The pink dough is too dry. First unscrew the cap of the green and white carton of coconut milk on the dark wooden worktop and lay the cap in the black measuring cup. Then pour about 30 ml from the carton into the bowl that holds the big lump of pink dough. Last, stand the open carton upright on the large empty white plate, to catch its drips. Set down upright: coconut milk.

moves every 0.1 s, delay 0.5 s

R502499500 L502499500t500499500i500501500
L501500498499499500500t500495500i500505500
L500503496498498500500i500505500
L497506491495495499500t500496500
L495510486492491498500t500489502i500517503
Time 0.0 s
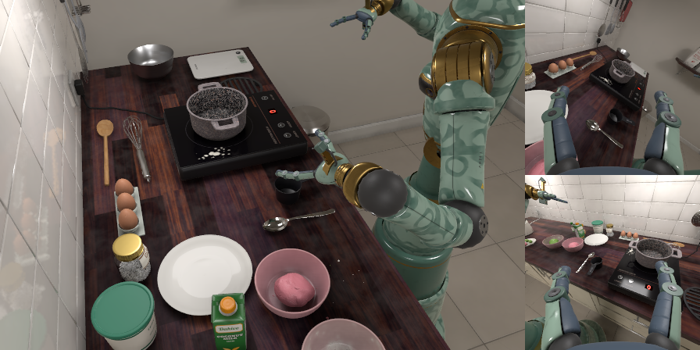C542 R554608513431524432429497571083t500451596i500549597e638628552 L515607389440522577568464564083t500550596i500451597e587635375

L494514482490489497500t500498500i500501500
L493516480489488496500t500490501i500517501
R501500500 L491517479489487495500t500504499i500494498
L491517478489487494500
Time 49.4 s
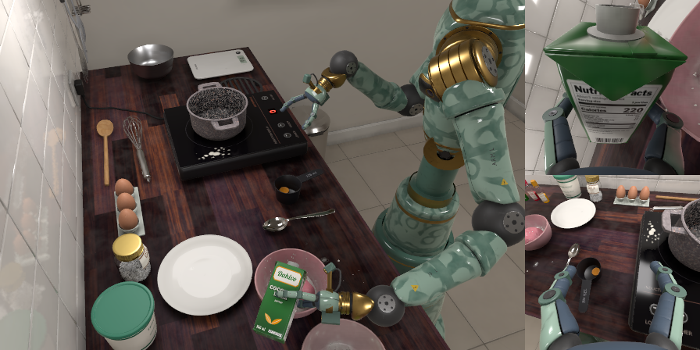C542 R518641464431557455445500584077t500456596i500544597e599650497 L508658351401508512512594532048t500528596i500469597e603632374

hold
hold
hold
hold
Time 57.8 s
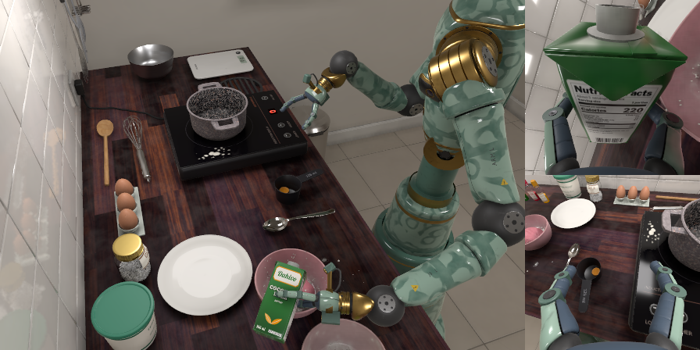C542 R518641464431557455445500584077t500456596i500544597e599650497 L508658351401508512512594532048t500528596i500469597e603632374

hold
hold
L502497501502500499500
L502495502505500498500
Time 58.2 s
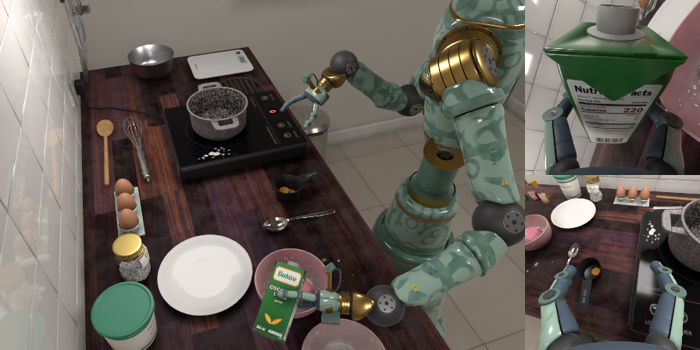C542 R518641464431557455445500584077t500456596i500544597e599650497 L508658351401508512512594532048t500528596i500469597e603632374

L502493503509500497500
L502492504513500496500
L501490506516499495500
L500489507517499494500
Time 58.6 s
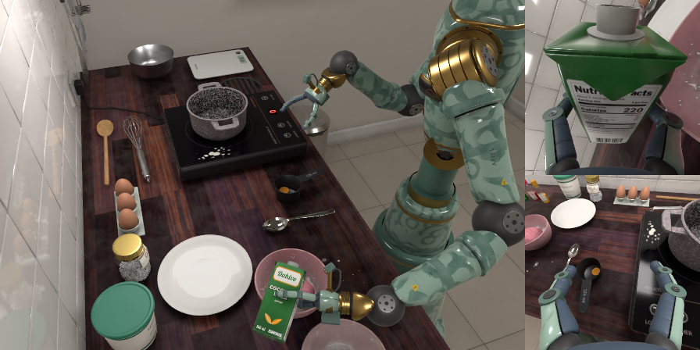C542 R518641464431557455445500584077t500456596i500544597e599650497 L508658351401508512512594532048t500528596i500469597e603632373

L498489508517498494500
L496490509517497495500
L493491510517495495500
L490491512517493495500
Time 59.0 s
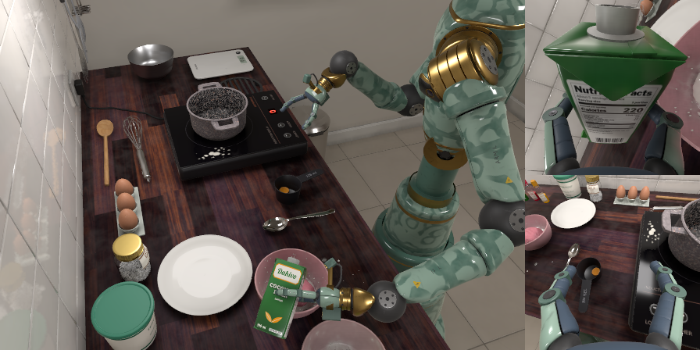C542 R518641464431557455445500584077t500456596i500544597e599650497 L508655352402512514517587547048t500528596i500469597e605627370

L485493515516491496500
L481495517514490498500
L478495518514489498500
L476496518514488499500
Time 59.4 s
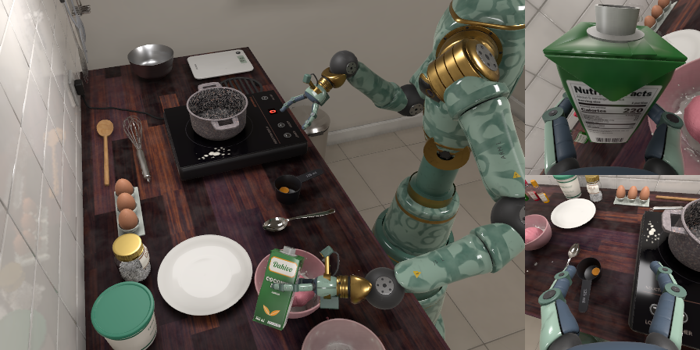C542 R518641464431557455445500584077t500456596i500544597e599650497 L506652355402516513521570568048t500528596i500469597e605621366

L476496519514487499500
L476496519513487500500
L476496518513487500500e475524518
L476496518514487501500e473523521
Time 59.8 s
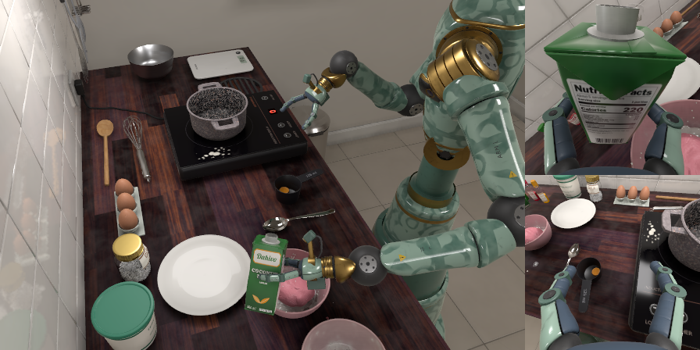C542 R518641464431557455445500584077t500456596i500544597e599650497 L500650361402519506515553583048t500528596i500469597e602622366

L476497518514487501500
L476499518513487502500
L476503518513487502500
L478510518512488502500
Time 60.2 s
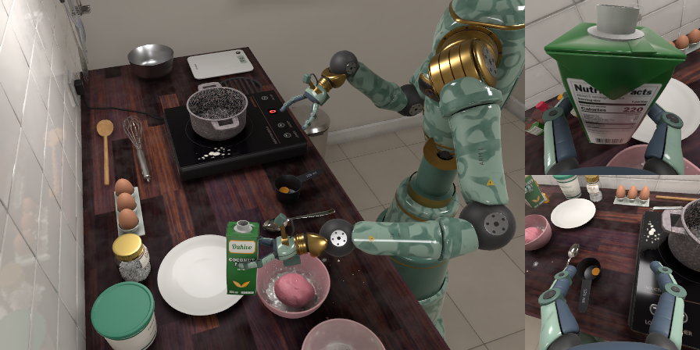C542 R518641464431557455445500584077t500456596i500544597e599650497 L489648368403521492499535594048t500528596i500469597e594632372

L484521513509491502500
L492530508505495502500
L498532504
L501529502e496504514
